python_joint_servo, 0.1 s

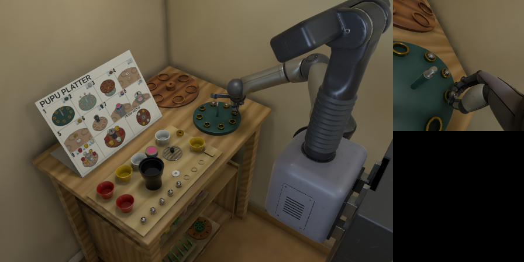R joints 98 65 50 86 54 63 -71, 498 -444 44, 0 0 -100, 35 -94 0, 11, tips 12 25 104, 21 49 106, 5 48 105, -8 36 47. Torso joints 803. Base. Camera -53 555 975, 44 -59 -68, -80 -60 0
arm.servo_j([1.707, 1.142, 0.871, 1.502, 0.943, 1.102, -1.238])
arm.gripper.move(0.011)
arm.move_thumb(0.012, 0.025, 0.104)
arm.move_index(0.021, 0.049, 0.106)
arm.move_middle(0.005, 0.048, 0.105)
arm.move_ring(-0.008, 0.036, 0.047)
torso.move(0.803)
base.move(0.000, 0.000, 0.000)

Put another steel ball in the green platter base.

arm.servo_j([1.701, 1.138, 0.869, 1.497, 0.939, 1.095, -1.230])
arm.gripper.move(0.000)
arm.move_thumb(0.015, 0.041, 0.099)
arm.move_index(0.018, 0.039, 0.102)
arm.move_middle(0.005, 0.041, 0.102)
